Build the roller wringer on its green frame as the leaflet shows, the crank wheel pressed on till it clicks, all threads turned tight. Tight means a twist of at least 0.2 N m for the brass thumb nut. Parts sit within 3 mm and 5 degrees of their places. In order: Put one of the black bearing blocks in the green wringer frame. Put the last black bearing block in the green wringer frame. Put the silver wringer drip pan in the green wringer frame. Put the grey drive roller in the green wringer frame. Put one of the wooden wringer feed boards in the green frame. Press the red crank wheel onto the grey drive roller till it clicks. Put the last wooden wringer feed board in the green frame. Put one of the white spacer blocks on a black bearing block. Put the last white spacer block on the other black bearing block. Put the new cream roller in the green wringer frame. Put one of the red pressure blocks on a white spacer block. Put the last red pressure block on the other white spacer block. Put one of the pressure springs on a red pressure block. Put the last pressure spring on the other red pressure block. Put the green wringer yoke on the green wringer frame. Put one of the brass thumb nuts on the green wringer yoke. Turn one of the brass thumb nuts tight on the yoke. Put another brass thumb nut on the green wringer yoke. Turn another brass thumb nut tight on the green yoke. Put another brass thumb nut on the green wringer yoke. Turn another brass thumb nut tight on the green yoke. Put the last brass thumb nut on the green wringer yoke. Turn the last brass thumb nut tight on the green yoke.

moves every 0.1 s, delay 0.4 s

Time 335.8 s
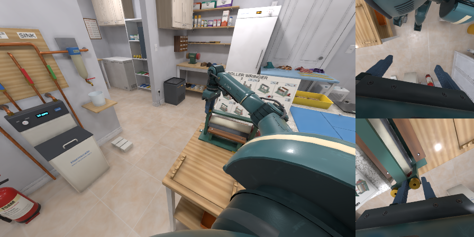C535 R544590399499600500429499430034e577558335 L439528253500600500422500437110e399487192 E461534

R501500500500444500500
R500500500500443500500
R500500500500443500500
R500500500501443500500
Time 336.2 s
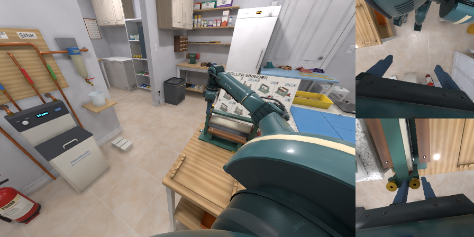C535 R544590399499600500480499402034e578557335 L439528253500600500422500437110e399487192 E461534

R500500500501443500500
R500500500500444500500
R500500500500444500500
R500500500500443500500
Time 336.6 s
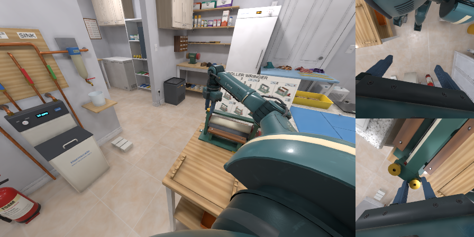C535 R544590399499600499559500419034e578555335 L439528253500600500422500437110e399487192 E461534

R500500500500443500500
R500500500500444500500
R500500500500444500500
R500500500500443500500
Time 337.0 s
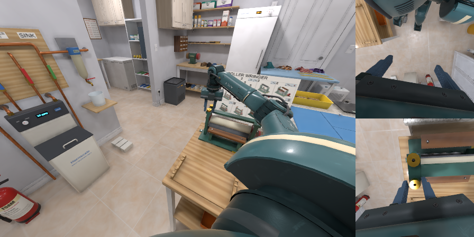C535 R544589399499600500599501488034e579554335 L439528253500600500422500437110e399487192 E461534

R500500500500443500500
R500500500500443500500
R500500500500443500500
R500500501500444501500
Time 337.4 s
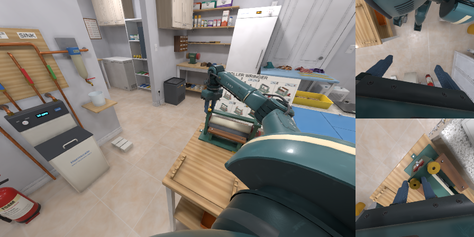C535 R544590399499600499576501565034e579553335 L439528253500600500422500437110e399487192 E461534

R500500500500443500500
R500500500500443500500
R500500500500443500500
R500500500500443500500
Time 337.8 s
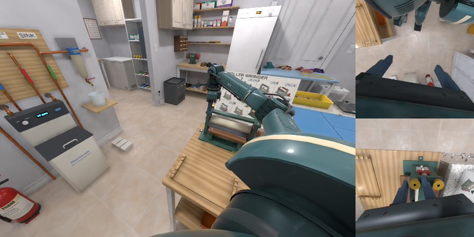C535 R544589399499600499503501600034e579553335 L439528253500600500422500437110e399487192 E461534

R500500500500443500500
R500500500500443500500
R500500500500443500500
R500500500500444500500
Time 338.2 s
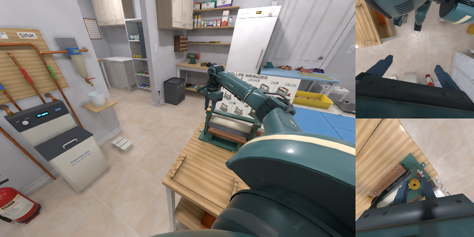C535 R544590399499600499429500570034e579552335 L439528253500600500422500437110e399487192 E461534

R500500500500462500500
R500500500500484500500
hold
hold
